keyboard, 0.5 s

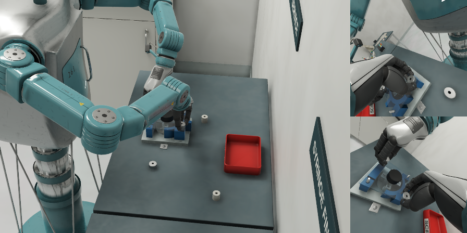R 23 989 1259, 0 100 -1, 36 1 93, 17, tips 16 31 124, 24 63 125, 6 62 125. L -69 989 1360, 1 100 1, 42 -1 91, 17, tips 15 -31 124, 24 -64 125, 6 -62 124. Base. Camera 1062, 0 61 80, 100 0 0

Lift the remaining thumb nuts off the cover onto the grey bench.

R> q45 x15 L> a1 w1 q45 x15
